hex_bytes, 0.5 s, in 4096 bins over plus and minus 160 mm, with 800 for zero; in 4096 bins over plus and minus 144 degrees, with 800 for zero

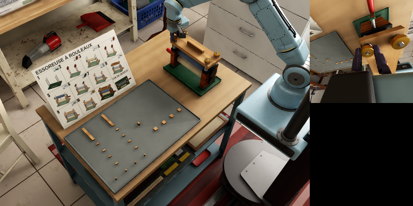R 91 959 1168, 0 100 0, 82 0 58, 26. Base. Camera 1168, 0 78 62, 100 0 0

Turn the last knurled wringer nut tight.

89385D808805802B7CFFB800800800
